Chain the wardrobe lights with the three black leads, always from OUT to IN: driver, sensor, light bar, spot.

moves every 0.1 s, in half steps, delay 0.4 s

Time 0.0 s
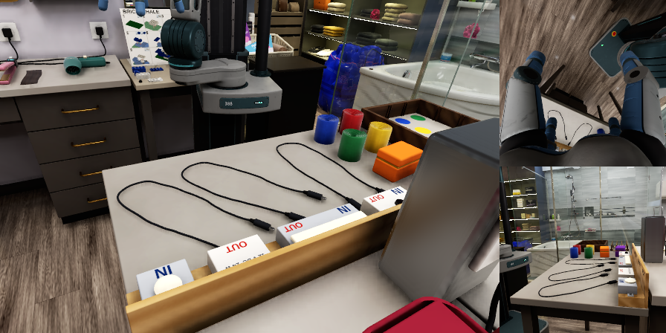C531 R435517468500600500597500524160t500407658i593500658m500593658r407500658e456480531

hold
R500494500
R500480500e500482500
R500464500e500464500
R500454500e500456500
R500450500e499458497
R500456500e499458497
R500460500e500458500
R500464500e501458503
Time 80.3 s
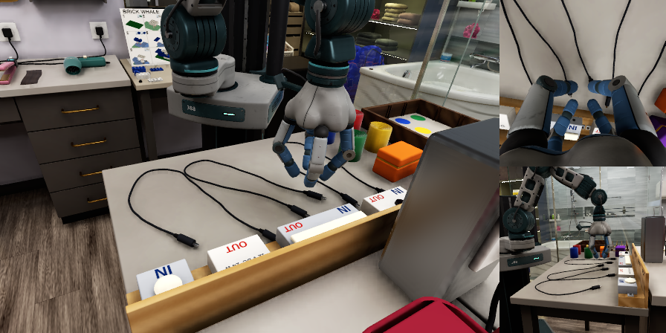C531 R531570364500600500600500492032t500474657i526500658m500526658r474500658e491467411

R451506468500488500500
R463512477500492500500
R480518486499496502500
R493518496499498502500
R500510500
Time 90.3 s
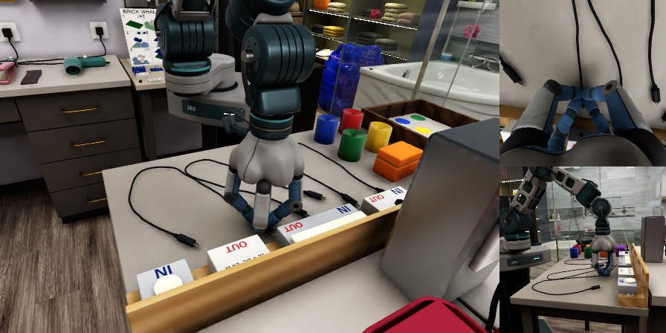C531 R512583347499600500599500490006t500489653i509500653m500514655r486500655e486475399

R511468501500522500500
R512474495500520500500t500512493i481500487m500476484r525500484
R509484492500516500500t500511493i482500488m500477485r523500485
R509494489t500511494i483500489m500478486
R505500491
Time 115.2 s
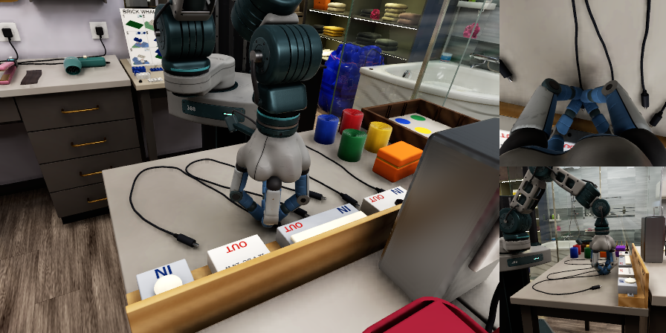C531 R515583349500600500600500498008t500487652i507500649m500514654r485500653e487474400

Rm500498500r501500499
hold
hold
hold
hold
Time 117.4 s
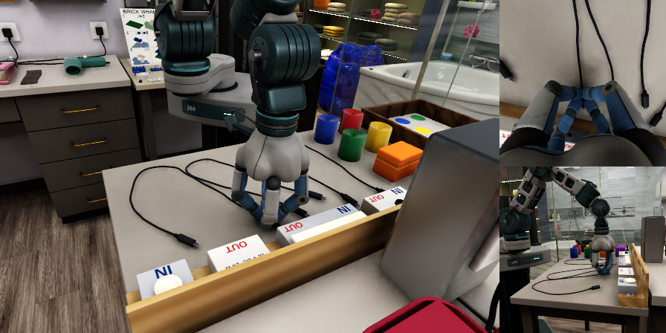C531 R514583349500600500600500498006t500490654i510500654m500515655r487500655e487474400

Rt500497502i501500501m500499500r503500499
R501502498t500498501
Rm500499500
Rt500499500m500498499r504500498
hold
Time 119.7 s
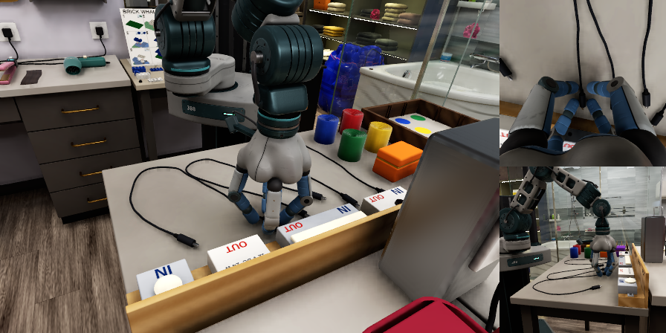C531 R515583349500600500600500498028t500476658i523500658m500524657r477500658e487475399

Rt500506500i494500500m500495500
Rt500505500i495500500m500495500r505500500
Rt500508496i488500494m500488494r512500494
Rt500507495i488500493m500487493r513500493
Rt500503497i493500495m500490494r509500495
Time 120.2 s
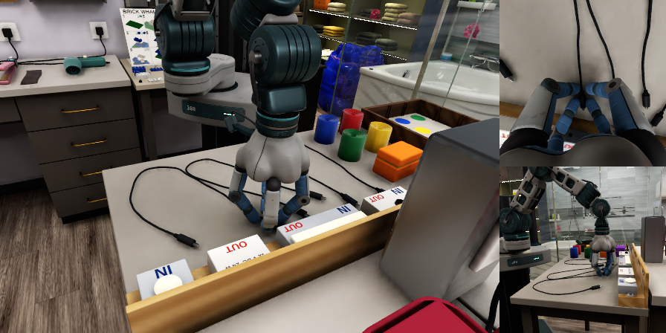C531 R514583349500600500600500498021t500481658i520500658m500520658r480500657e487474400

R500500500t500498500i502500500m500495497r505500497
R501500498
R504500497t500498501i501500501r504500498
R504500497
Rr505500498
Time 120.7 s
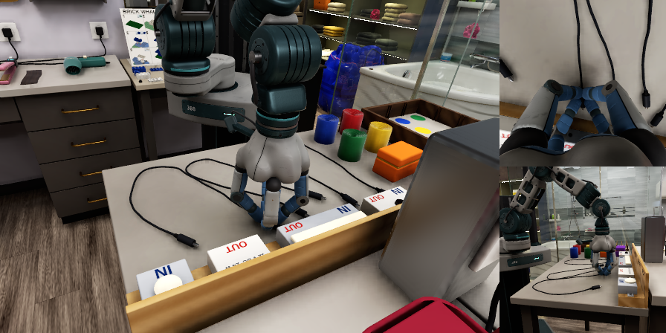C531 R514584349500600500600500498010t500488654i510500653m500517656r483500656e487475399

hold
R500500500
hold
hold
Rt500499500i501500500m500496498r504500498
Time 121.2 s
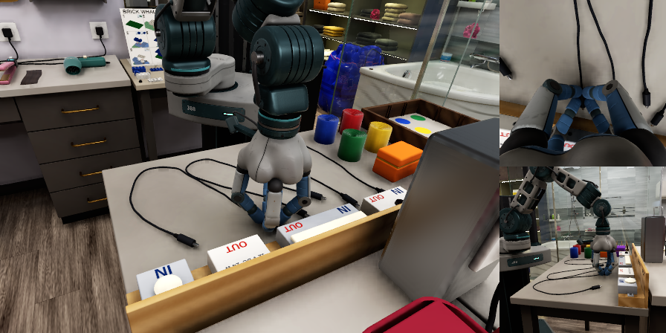C531 R515584349500600500600500498013t500485655i512500654m500517656r483500656e487475399

Rt500496501i505500501m500500499r500500499
Rt500492502i510500503m500504501r496500501
Rt500492502i511500503m500506501r494500501
Rr494500501
Ri504500501r496500501
Rr499500500
hold
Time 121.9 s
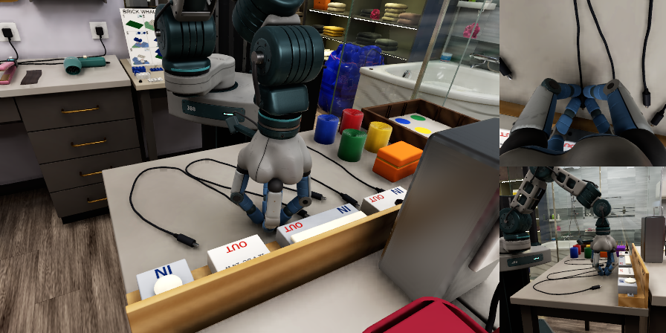C531 R515584349500600500600500498018t500482656i516500655m500519657r481500656e487475399

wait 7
Rt500505500i495500500m500495500r505500500
hold
Rt500505500i495500500m500495500
Rt500504500i496500500m500495500r505500500
R497500501t500502499i496500498m500495498r504500498
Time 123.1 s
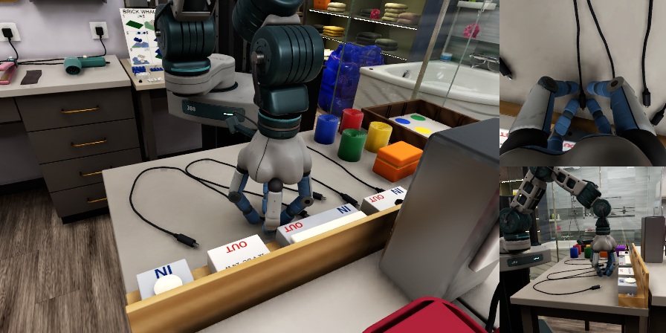C531 R515584349500600500600500498028t500476657i523500657m500524657r476500657e487475399

Rt500508495i486500492m500485492r515500492
Rt500506496i490500494m500488493r512500493
R503500499r510500495
R504500497t500497502i502500501m500495498r505500498
R502500497
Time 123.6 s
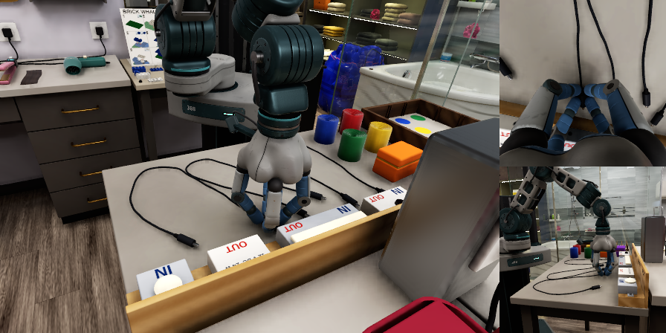C531 R515583349500600500600500498016t500483657i516500657m500518658r482500657e487475399

R502500497
hold
Rt500500499m500495497r505500497
hold
hold
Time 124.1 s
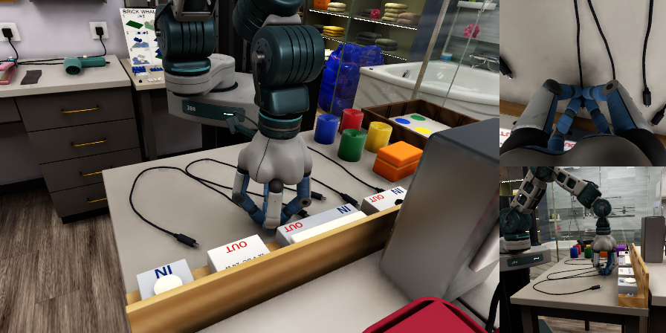C531 R515583348500600500600500498013t500485656i512500654m500517657r483500656e488475399

Rr505500498
hold
hold
R500498500
R500494500
R499492502
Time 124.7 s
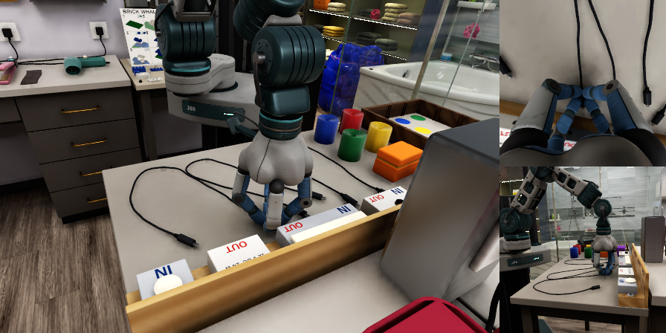C531 R515584348500600500600500498013t500485655i512500654m500517656r483500656e488475399

R498490503
R498488503
R498488503
R499490502
R499494502
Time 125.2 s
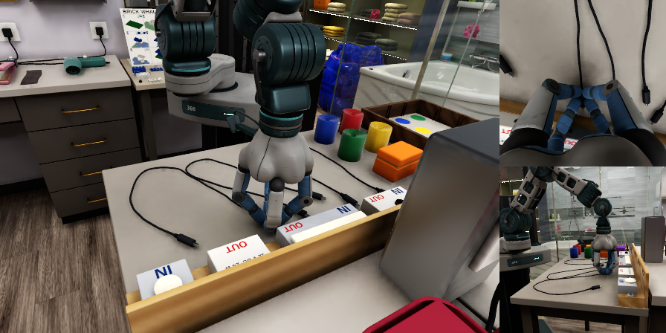C531 R515583348500600500600500498013t500485655i512500654m500517656r483500656e487475399

R500496500
hold
hold
hold
hold
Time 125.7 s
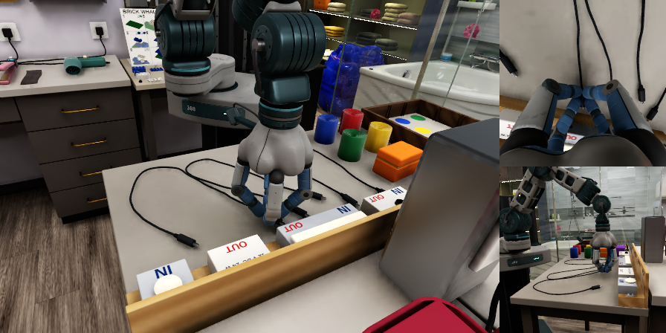C531 R515580349500600500600500498013t500485655i512500654m500517656r483500656e487473401

R498492499502510501500
R498486495502520501500
R498482492502526501500
R500482491502526501500
R500482491501524503500
R500486491501520503500
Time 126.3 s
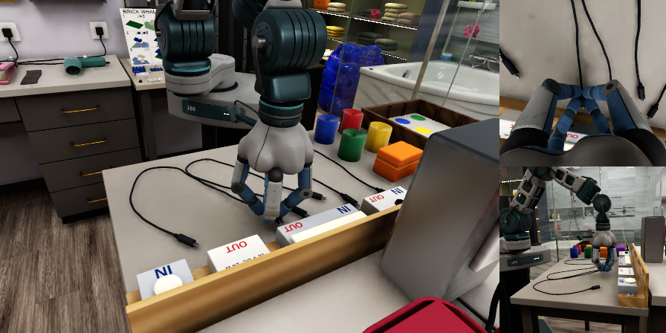C531 R515579349500600501600500493013t500485655i512500654m500517656r483500656e487473401

R503490490502514501500
R503496490503508499500
R502498492500504500500
hold
hold
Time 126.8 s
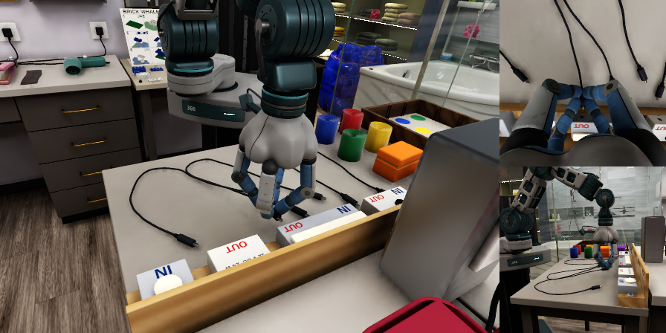C531 R515574346498600502596502472013t500485655i512500654m500517656r483500656e487473401

hold
hold
hold
R504500493
R507502488
R508502486
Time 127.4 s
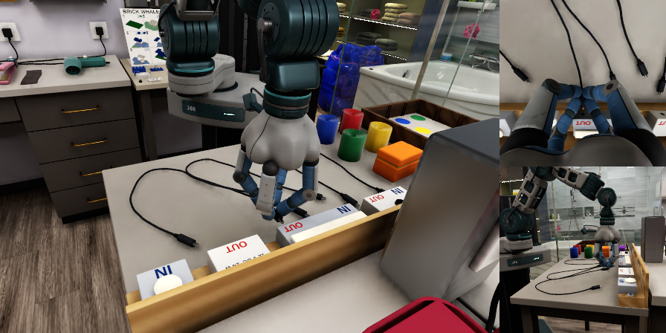C531 R515574345498600502595502469013t500485655i512500654m500517656r483500656e488473400

R506500490
R502498492
R503500495
R503500495
R503500495
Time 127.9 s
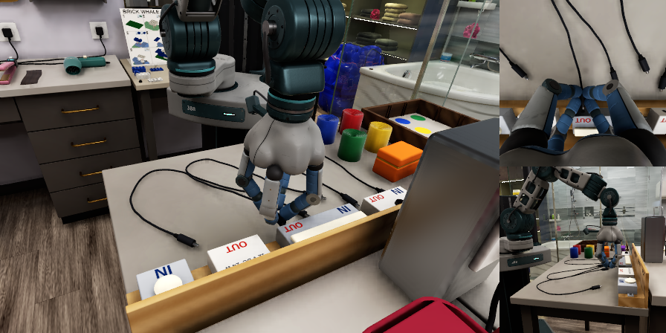C531 R517574343498600502595502470013t500485655i512500654m500517656r483500656e489475398

hold
Ri499500500
hold
Ri499500500
hold
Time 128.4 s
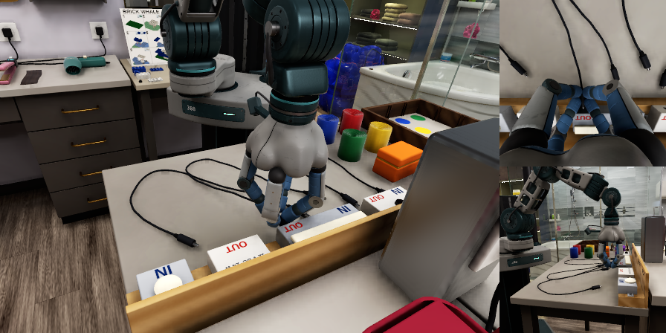C531 R517574341498600503595502470013t500485655i512500654m500517656r483500656e490476397

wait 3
R502500497
R503498495
R504498493
R502500497t500501500i498500499m500497499r503500498
Rt500502500i497500499m500496499r503500499
Rt500497501i502500501m500503501r498500501
Rt500505497i489500494m500490495r511500495
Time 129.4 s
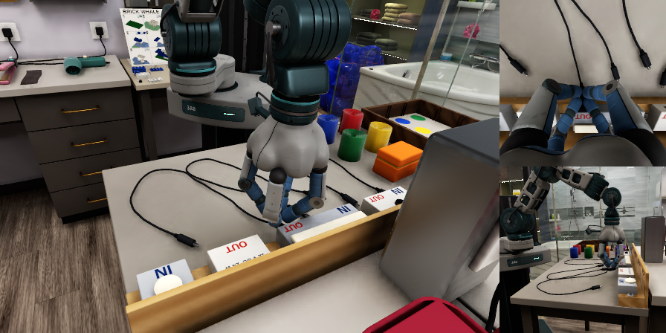C531 R518574341498600502595502470010t500485655i512500655m500514655r486500655e490476397

Rt500499502i504500503m500503503r497500503
Rt500504499i493500497m500493497r506500497
Rt500506497i490500494m500489494r509500494
R497500501t500498502i505500502m500503502r496500502
R490498513500492500500r494500504
R482496524500484500500t500492503i511500504m500509503r489500504
R474496526498472499500t500491501i511500502m500510501r489500502
R471500523497464496500
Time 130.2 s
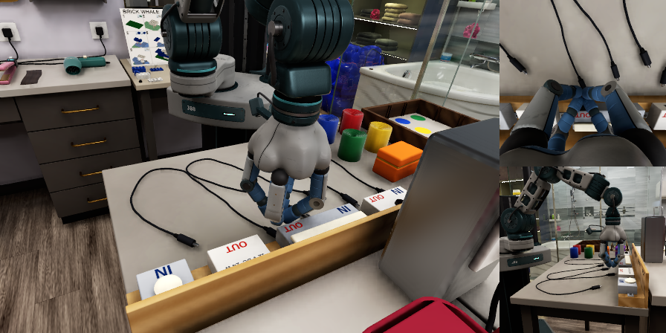C531 R518574340498600502595502470005t500487655i510500654m500512655r490500654e490476396

R473502519499464497500
R480502514498468499500
R488502509498476499500
R490500506500486500500
R494500503500494500500
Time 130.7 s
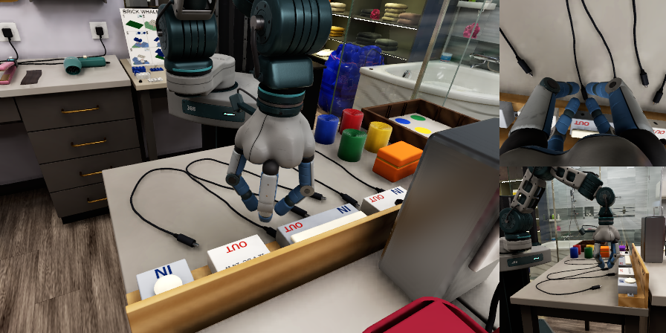C531 R513574345499600501599501488026t500477658i522500658m500522657r478500658e485473401

hold
R500500500
hold
hold
hold
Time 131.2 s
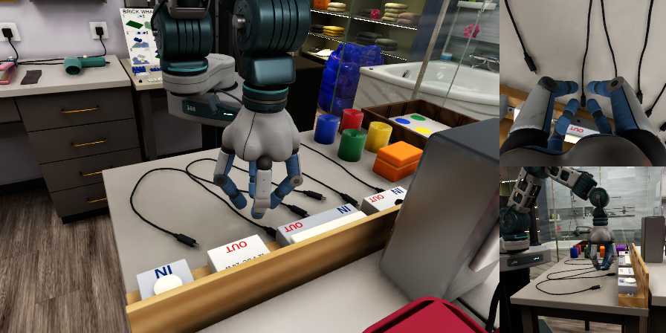C531 R509574348500600500600500507029t500476658i524500658m500524657r476500658e482471403

hold
R498512499
R498526499
R497532498
R497530501
R497524501
R500516500
R500512500
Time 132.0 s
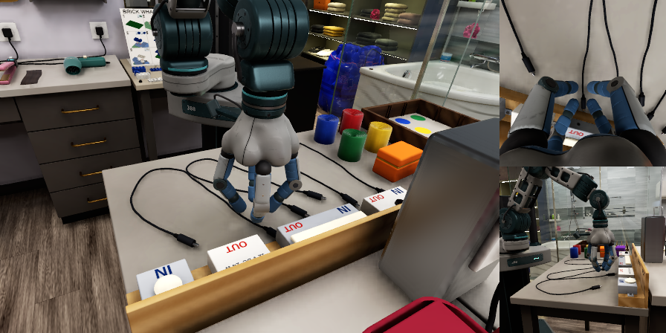C531 R509577347500600500600500507029t500476658i524500658m500524657r476500658e483472402

R500510500
hold
hold
Rt500506500i494500500m500495500r506500500
hold
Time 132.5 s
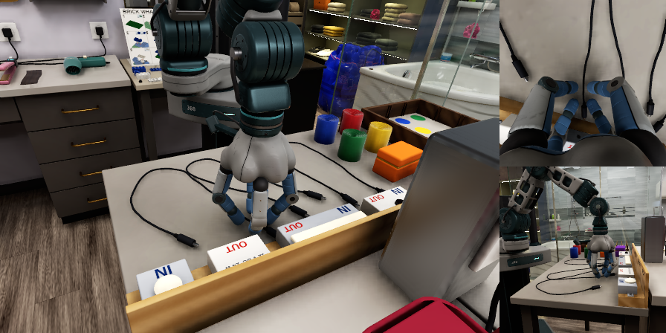C531 R509583347500600500600500507029t500476658i524500658m500524657r476500658e484474399

Rt500506500
Rt500506500i494500500m500495500r506500500
Rt500506500i494500500m500495500r506500500
Rt500506500i494500500m500495500r506500500
Rt500506500i494500500m500495500r506500500
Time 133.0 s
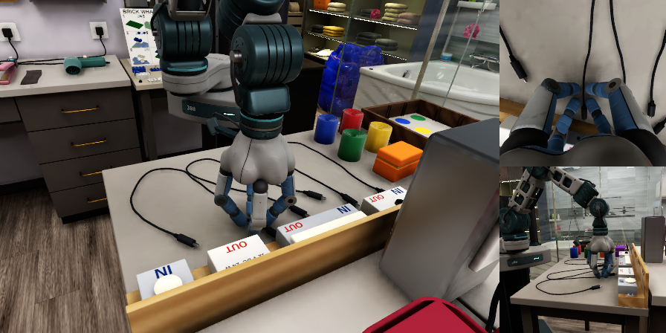C531 R509583347500600500600500507020t500481658i520500658m500520657r481500658e484474399

Rt500506500i494500500m500495500r506500500
Rt500506499i494500499m500495500r506500499
Rt500508499i493500499m500495500r507500499
Rt500509498i492500498m500494499r508500498
Ri491500498m500493499r509500498
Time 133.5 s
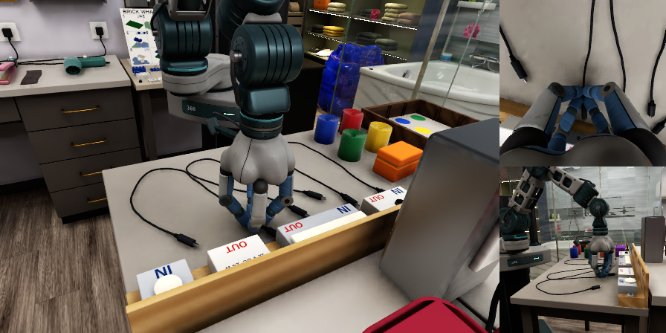C531 R509583347500600500600500507006t500489658i512500658m500514658r488500658e484474399

Ri490500497m500492498r510500497
Ri490500497m500491498
Ri492500496m500493497r508500496
Rt500521489i473500484m500475485r527500484
Rt500533478i457500466m500459468r543500466
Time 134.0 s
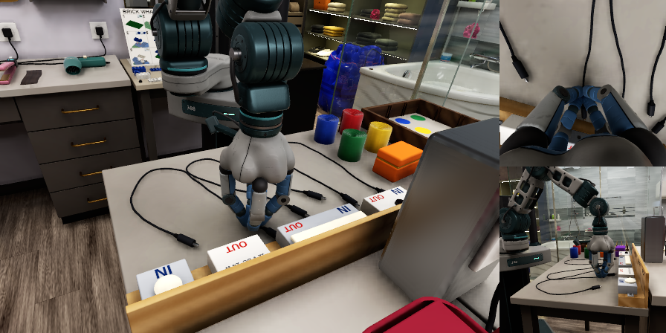C531 R508583347500600500600500507002t500491661i511500661m500512660r489500661e484474399

Rt500540468i448500450m500450452r553500450
R501506503r552500450
R498506512500508500500t500539469m500452454
R494506527500514500500
R492504535502518501500
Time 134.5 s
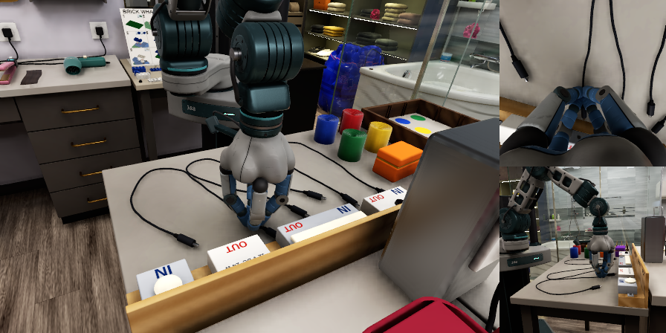C531 R509583347500600500600500507000t500492660i509500660m500509659r491500660e484474399

R490504534502518501500
R492504526503514499500
R494504522503510499500t500537471i450500452m500453455r550500452
Rt500527479i461500466m500463468r540500466
R499504506t500506492i487500488m500488489r513500488
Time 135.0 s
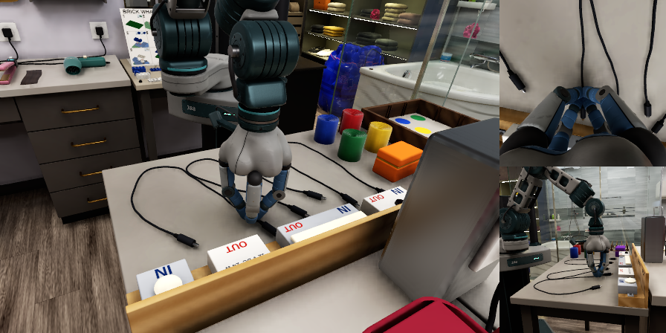C531 R508583352500600499600500497000t500492660i509500660m500508659r491500660e483472402

Rt500488499i508500497m500508498r492500497
Rt500489499i510500498m500510499r490500498
hold
hold
hold
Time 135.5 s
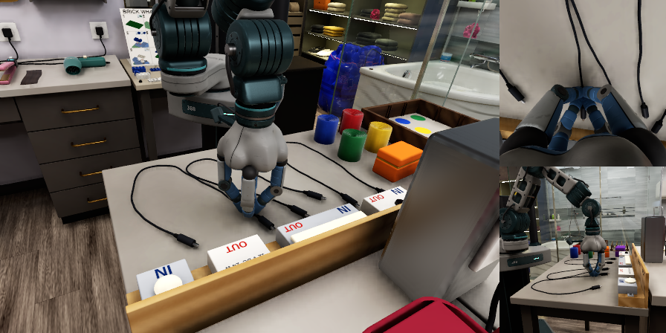C531 R507583355500600500600500491000t500490658i510500658m500510658r490500659e482471404

R500498500
R500488500m500501500
R500478500t500494500i506500500m500506500r494500500
R500476500m500507500r493500500
R500482500i506500500
R500490500r497500500
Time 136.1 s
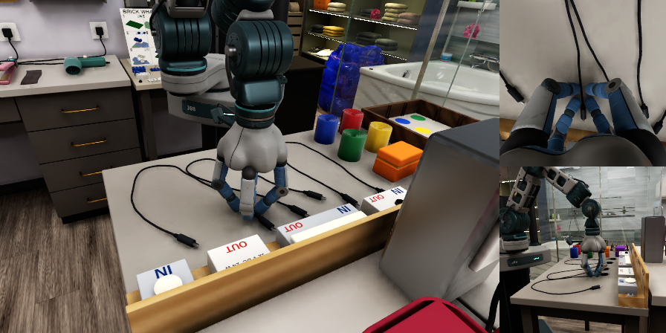C531 R507583356500600500600500491019t500480658i519500657m500519657r481500657e482471404

hold
hold
hold
hold
R509502489
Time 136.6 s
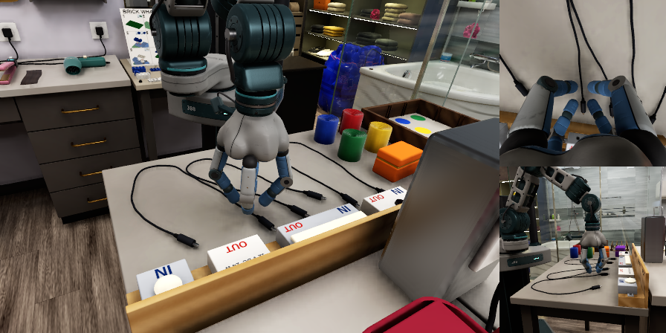C531 R507578356500600500600500491032t500474658i526500657m500526657r474500657e481469406

R518504480500498500500
R522510473500496500500
R520514477500496500500
R513514485
R507514492
R502514497
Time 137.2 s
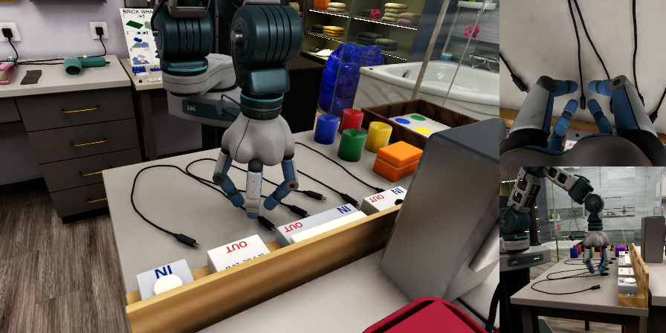C531 R509579353500600500600500492032t500474658i526500657m500526657r474500657e482470405

R500512500
hold
hold
hold
hold
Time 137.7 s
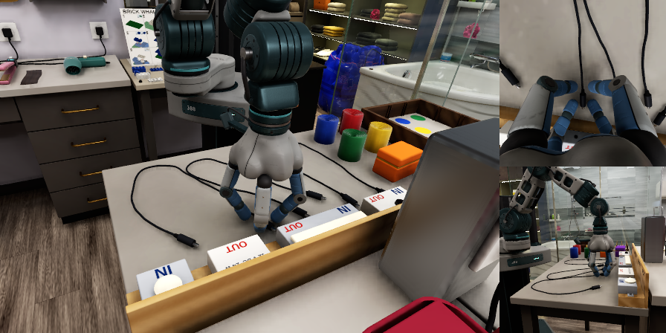C531 R512583350500600500600500493032t500474658i526500657m500526657r474500657e485474400

hold
Rt500506500i489500500m500490500r510500500
hold
Rt500506500i495500500m500495500r505500500
Rt500506500i496500500m500498500r502500500
Rt500506497i491500496m500490495r511500495
Rt500513492i479500488m500477487r523500487
Rt500516489i474500482m500471481r529500481
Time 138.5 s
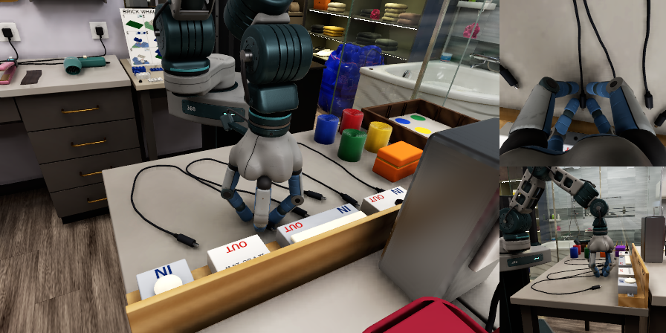C531 R512583350500600500600500493022t500479658i520500658m500520658r480500658e486474400

Rt500507495i487500491m500480488r521500487
R501500498t500504498i490500494m500483491r519500489
Ri489500493m500483490r520500488
R502502497
R502502497t500503498i492500495m500486492r516500491
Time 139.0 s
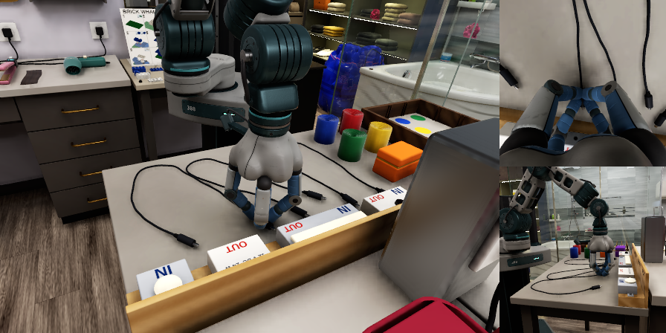C531 R512583350500600500600500493006t500489653i509500653m500514655r484500656e486474400

R502502497m500487493r514500492
Rt500499500i498500499m500493496r508500496
Rt500496502i503500502m500498499r503500499
hold
Ri502500501m500497499
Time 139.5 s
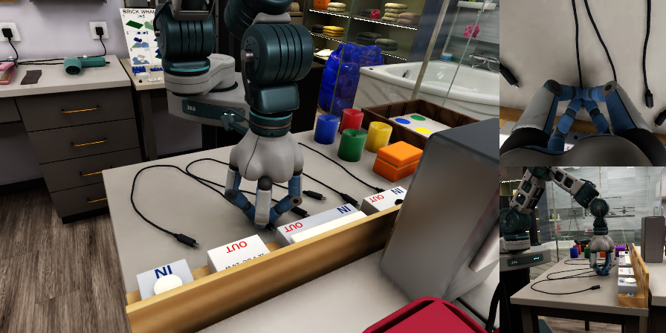C531 R512583349500600500600500493006t500489654i509500653m500514655r486500655e486474400

hold
hold
hold
Rt500498501i504500501m500500499r500500499
Rt500493502i510500502m500506501r494500501
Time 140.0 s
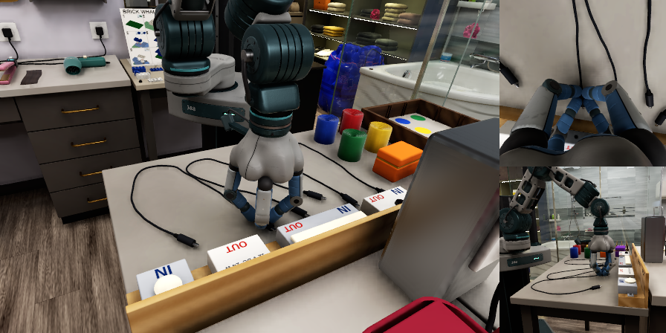C531 R512583349500600500600500493011t500485655i511500654m500515655r485500656e486474400

Rt500490502i514500503m500511502r490500502
Rm500511502r490500502
Rm500509501r492500501
Rm500503500r497500500
Rt500499500r498500500
Rr500500501
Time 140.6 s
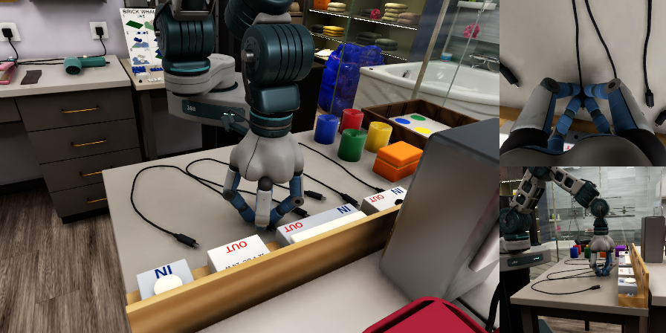C531 R512583349500600500600500493021t500479657i519500656m500519656r480500656e486474400

Rr501500500
hold
hold
hold
hold
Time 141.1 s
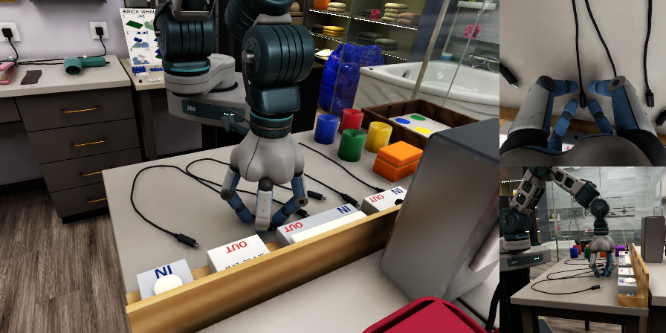C531 R512584349500600500600500493033t500474657i526500657m500527657r474500657e486474399

R499500502
R498500503
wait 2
Rt500506500i495500500m500495501r506500500
Rt500510500m500489501r510500500
Rt500505500i495500500m500490500r505500500
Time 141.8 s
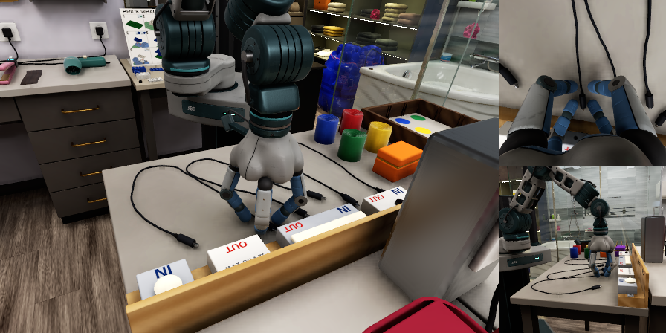C531 R512584349500600500600500493033t500474657i526500658m500527657r474500657e486474400

Rt500505500i495500500m500494500r505500500
Rt500503500i495500500m500500499r500500499
Rt500505497i492500496m500490495r509500496
Rt500505497i492500496m500489495r510500496
hold
R503500499i497500499
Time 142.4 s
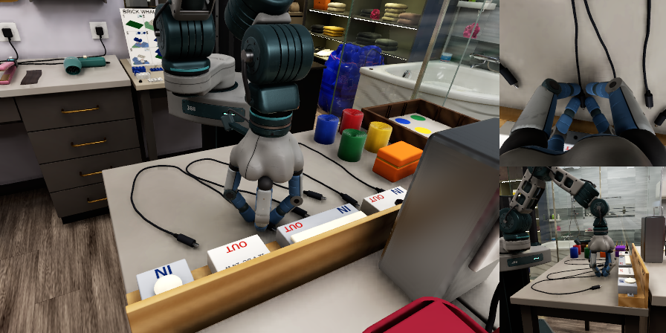C531 R512583349500600500600500493018t500481658i521500658m500519658r481500658e486474400

R504500497i499500500
R504500497t500501500
hold
R501500498
hold
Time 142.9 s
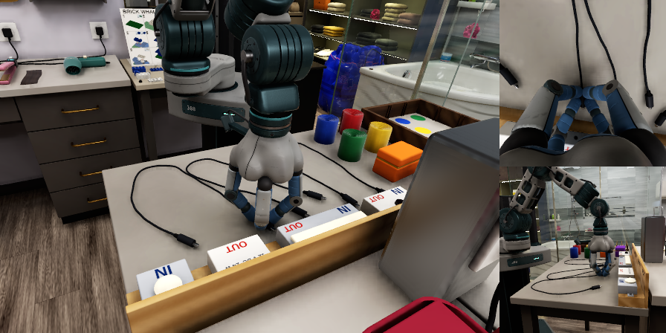C531 R512583349500600500600500493011t500487655i512500654m500517657r483500657e486474400

hold
Ri499500499
hold
Rm500493498r506500498
Ri500500501m500498499r502500499
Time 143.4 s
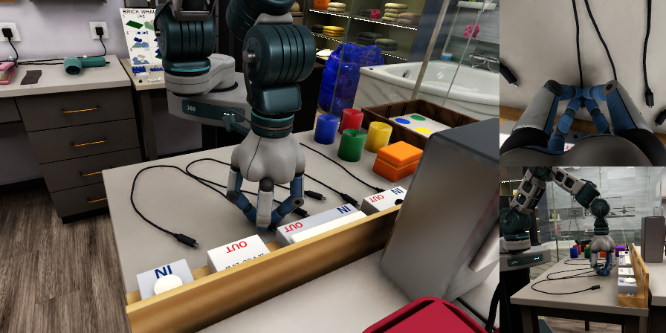C531 R513583349500600500600500493011t500487655i512500654m500517657r483500657e486474399

Rt500499500i501500501m500501500r499500500
Rt500496500i504500500m500503499r497500499
Rt500494500i506500500m500505499r495500499
Rt500490501i510500501m500508499r492500499
Rt500492502i510500502m500507500r492500500
Rt500494501m500504500r496500500
Rt500497501i505500502r499500501
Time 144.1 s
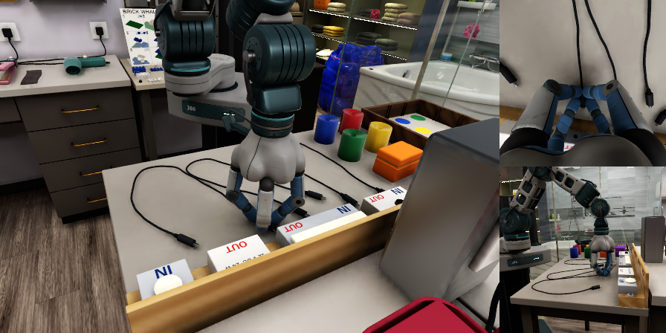C531 R513583349500600500600500493016t500485655i514500655m500520658r481500657e486474399

hold
Rt500499501
Rm500499500
hold
hold
R499500502
